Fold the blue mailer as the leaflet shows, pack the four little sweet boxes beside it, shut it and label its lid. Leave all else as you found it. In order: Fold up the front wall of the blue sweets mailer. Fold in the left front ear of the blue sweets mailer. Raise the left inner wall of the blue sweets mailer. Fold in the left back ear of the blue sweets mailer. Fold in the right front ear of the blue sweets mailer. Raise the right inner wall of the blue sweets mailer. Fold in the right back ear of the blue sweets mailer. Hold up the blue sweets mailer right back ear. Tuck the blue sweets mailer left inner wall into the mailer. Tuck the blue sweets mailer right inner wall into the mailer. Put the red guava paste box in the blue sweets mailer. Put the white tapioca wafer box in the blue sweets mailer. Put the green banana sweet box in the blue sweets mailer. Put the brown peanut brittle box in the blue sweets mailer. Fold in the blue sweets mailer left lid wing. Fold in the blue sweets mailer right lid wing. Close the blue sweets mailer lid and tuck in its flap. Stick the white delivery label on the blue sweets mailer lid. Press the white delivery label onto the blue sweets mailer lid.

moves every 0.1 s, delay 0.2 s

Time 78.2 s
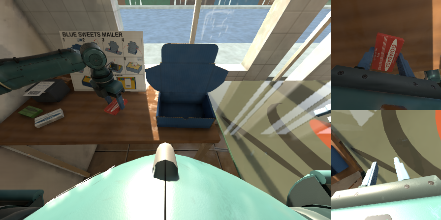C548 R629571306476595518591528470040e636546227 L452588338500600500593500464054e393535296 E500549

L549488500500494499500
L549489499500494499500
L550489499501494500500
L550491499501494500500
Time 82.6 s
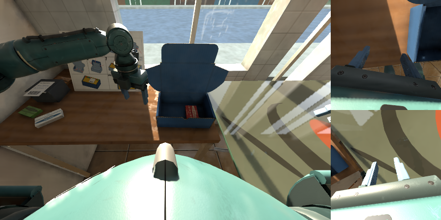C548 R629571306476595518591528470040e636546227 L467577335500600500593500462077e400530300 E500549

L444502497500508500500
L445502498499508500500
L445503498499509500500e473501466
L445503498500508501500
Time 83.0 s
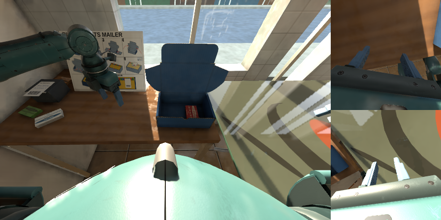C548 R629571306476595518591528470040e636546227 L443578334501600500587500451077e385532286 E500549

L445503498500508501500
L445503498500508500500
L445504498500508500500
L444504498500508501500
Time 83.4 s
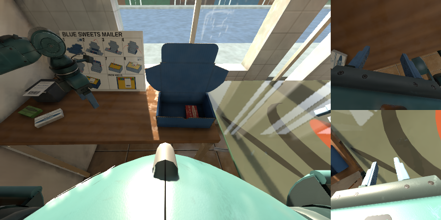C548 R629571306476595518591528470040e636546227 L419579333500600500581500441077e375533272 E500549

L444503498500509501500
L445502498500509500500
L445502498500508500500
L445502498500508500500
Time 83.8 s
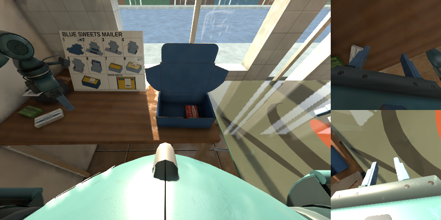C548 R629571306476595518591528470040e636546227 L395580332500600500573500431077e371535261 E500549

L445501498500508501500
L448499498500508501500
L467499499e500497497
hold
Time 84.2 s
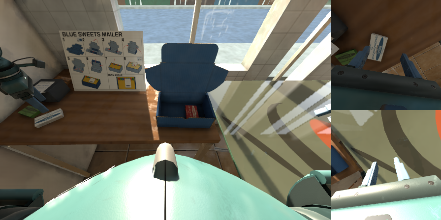C548 R629571306476595518591528470040e636546227 L372581331500600500564500423077e369536256 E500549

hold
hold
L498518500
L497535500500501500500
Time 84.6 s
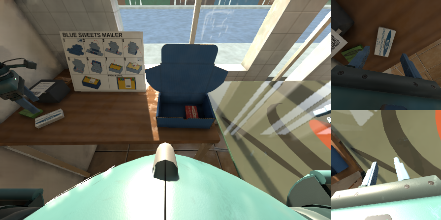C548 R629571306476595518591528470040e636547227 L369581331500600500563500422077e369536256 E500549

L496543500
L496540500500501500496
L498532500
L499521500
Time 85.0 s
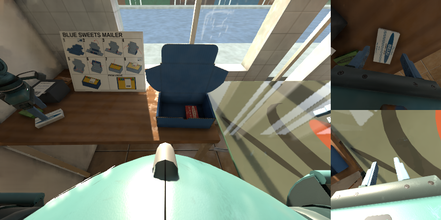C548 R629571306476595518591528470040e636547227 L367597331500600499562500422076e369539256 E500549

L500510500
hold
hold
L500500500500500500470
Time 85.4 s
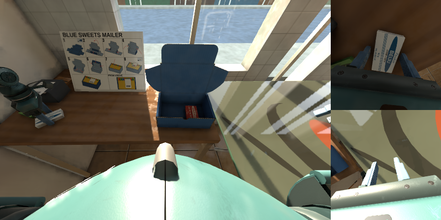C548 R629571306476595518591528470040e636547227 L367603331500600500562500422073e369540256 E500549

hold
hold
hold
hold
hold
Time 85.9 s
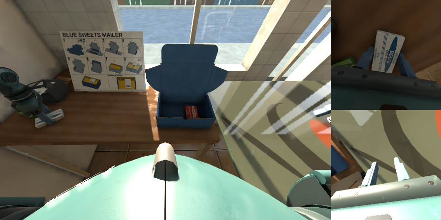C548 R629571306476595518591528470040e636547227 L367603331500600500562500422055e369540256 E500549

L500498500
L500490500
L504481500501499500500
L522483501501496500500
L541488502500493500500
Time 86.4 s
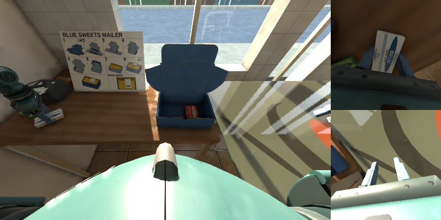C548 R629571306476595518591528470040e636547227 L367601331500600500562500422054e369539256 E500549

L551492503499492500500
Re500501500 L552492502500491500500e503496512
L552492502500491499500e503496514
L552492502500491499500e505498517
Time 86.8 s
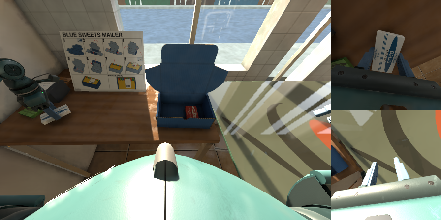C548 R629571306476595518591528470040e636547227 L384595332499600500570500428054e370538258 E500549

L552492502500491500500e507499521
L552491503500491500500e510497524
L551492503500491499500e511496525
L552492502500491499500
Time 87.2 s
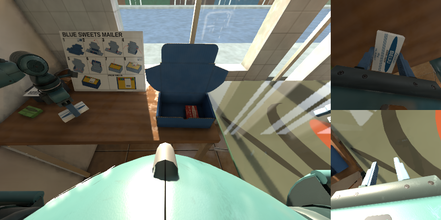C548 R629571306476595518591528470040e636547227 L407592333499600500579501438054e373537267 E500549

L552492502500491500500
L552492502500491500500
L552492503500491500500
L552492503500491500500e526494534
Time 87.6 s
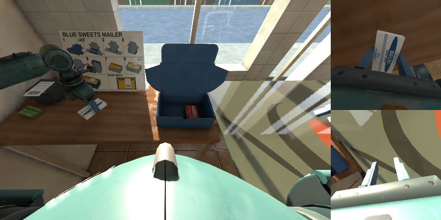C548 R629571306476595518591528470040e636547227 L429588334499600500586501449054e379536280 E500549

L552492503500491499500e527492532
L551492503500491499500
L551493502500491499500
L552494502500491500500
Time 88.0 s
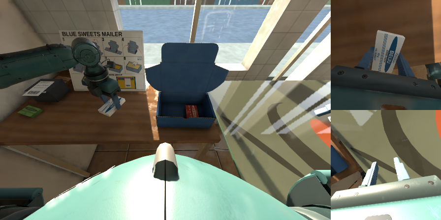C548 R629571306476595518591528470040e636546227 L451584335500600500592500461054e391533294 E500549

L552493503500491500500
L552493503500491500500e541493525
L551494503500491500500e543492522
L552494503501491500500e544494519
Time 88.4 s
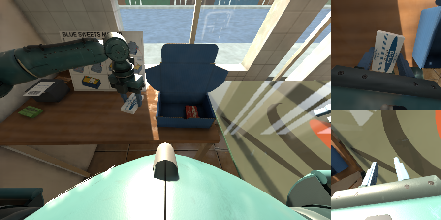C548 R629571306476595518591528470040e636547227 L474582336500600500597500474054e408531306 E500549

L553495502501492499500e545495516
L552496502501492499500
L551496503500491500500
L549496503500491500500
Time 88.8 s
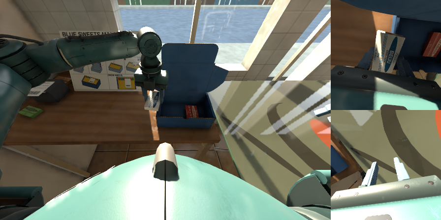C548 R629571306476596518591528470040e636547227 L496579337500600500599500487054e427529313 E500549

L531498502
L511499500
hold
hold
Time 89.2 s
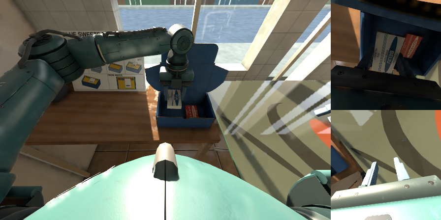C548 R629571306476595518591528470040e635547228 L512578338499600500600501496054e441528315 E500549

hold
hold
L499518501
L500537501
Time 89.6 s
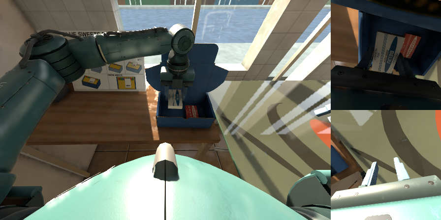C548 R629571306476595518591528470040e636547227 L512578338500600500600500496054e441528315 E500549

L500547500e498522501
L500543499e500518501
L500534499
L500524500500500500513
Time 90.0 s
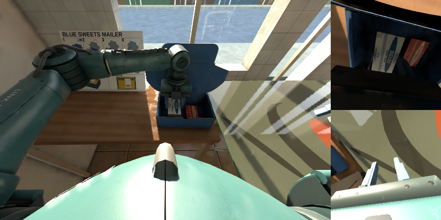C548 R629571306476595518591528470040e636547227 L512596338500600500600500496054e441537315 E500549

L500511500
L500504500
hold
L500497500
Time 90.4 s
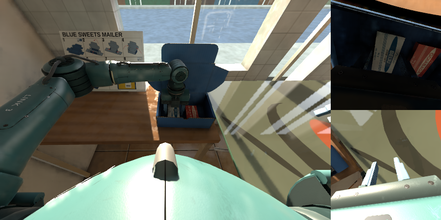C548 R629571306476595518591528470040e636547227 L512602338500600500600500496067e441540315 E500549

L500479500
L500461501500500500540
L500454504501501500500
L496458507501502500500
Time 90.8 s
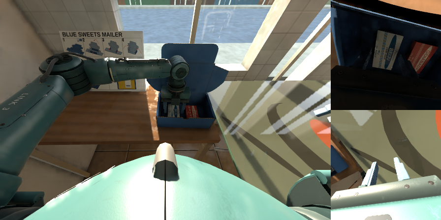C548 R629571306476595518591528470040e636547227 L512594338500600500600500496070e440536315 E500549

L479468507e482481497
L459477505500502500500
L448485503501502500500
L446489502501502500500
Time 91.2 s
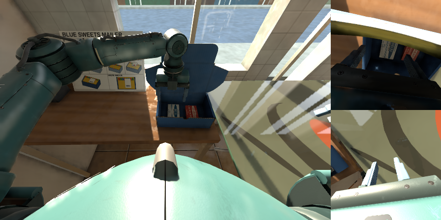C548 R629571306476595518591528470040e636547227 L503579340500600501600500494106e433529314 E500549

L447491501501503500500
L446493501e453498481
L445495500500502500500e455497478
L445496500500502500500
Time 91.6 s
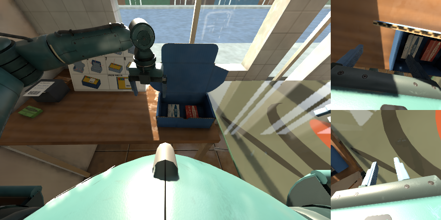C548 R629571306476595518591528470040e636547227 L480575341501600503600500490107e412528307 E500549

L445496500500502500500
L445497501501502500500
L445498500501502501500
L445499500500502501500
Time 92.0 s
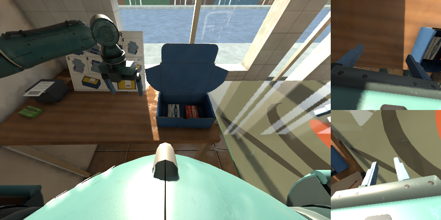C548 R629571306476595518591528470040e636547227 L457573341502600504599499487107e395529296 E500549

L446499500500503500500
L446499500501502500500e474501468
L445500500501502500500
L445500500501502500500
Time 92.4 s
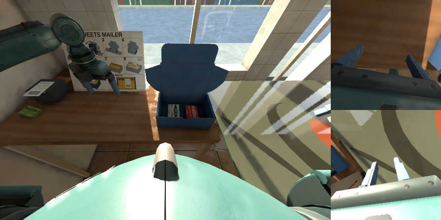C548 R629571306476595518591528470040e636547227 L433573341502600505599499483107e382530283 E500549

L446501500501502500500
L446501500501502501500
L445501500500502501500
L446502500500502500500
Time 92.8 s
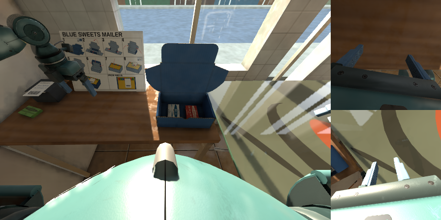C548 R629571306476595518591528470040e636547227 L410573341502600507598499480107e375532271 E500549

L445503500501502500500
L445503500501502500500e494501483
L445504500501502500500e496499488
L445504500501502501500e497500491
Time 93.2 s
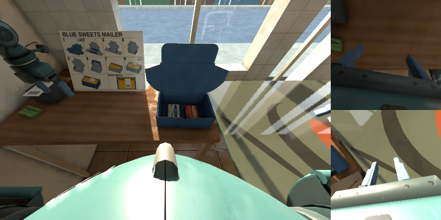C548 R629571306476595518591528470040e636547227 L386574341503600507597499477107e372534264 E500549

L446505500501502501500e499501496
L446506500501502500500
L446506500501502500500
L446507500501502501500
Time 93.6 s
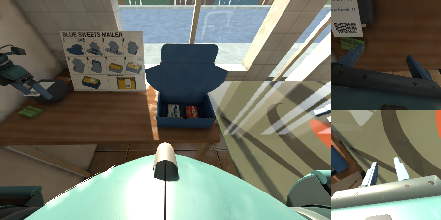C548 R629571306476595518591528470040e636547227 L363576341503600508597499474107e371534262 E500549

L445509500501502501500
L449510501501502501500
L468507501
L490502501501501501500
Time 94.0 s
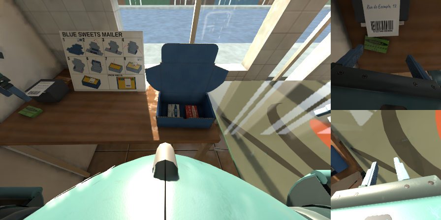C548 R629571306476595518591528470040e636547227 L340580340504599509596499471107e374534269 E500549

hold
hold
hold
hold
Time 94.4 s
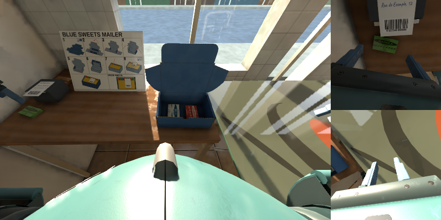C548 R629571306476595518591528470040e636547227 L338581340503599510595500470107e374534270 E500549

L500517500
L500535500
L499543499
L500541499500500500496
L500531499e500507501
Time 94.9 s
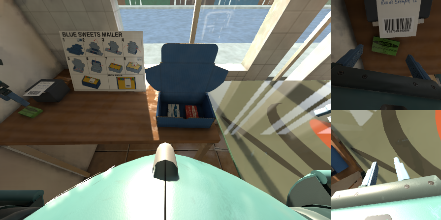C548 R629571306476595518591528470040e636547227 L338590340503599510595500470107e374539270 E500549

L500521500
L500510500
hold
hold
